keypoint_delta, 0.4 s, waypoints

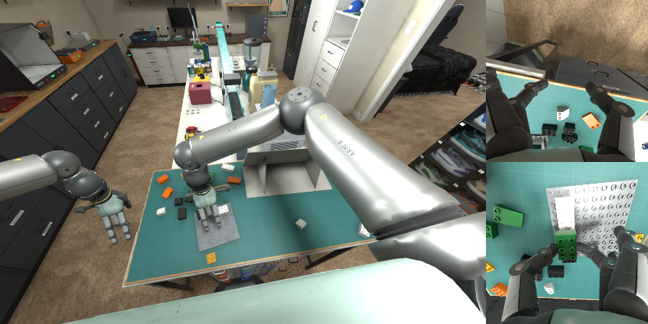R -133 610 283, 1 100 0, 31 0 -95, 24, tips 0 -22 144, 23 78 145, 0 20 146, -23 78 145. L -464 633 264, 0 100 0, -31 0 95, 60, tips 0 40 145, 23 -102 129, 0 -38 146, -23 -102 129. Base. Camera 695, 0 76 65, 100 0 0

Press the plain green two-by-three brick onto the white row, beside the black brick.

R502501500504500486495500514t500529486i500501500m500456473r500500500 L501500500497500505500500496t500501500i500500500m500500500r500500500 B500500500
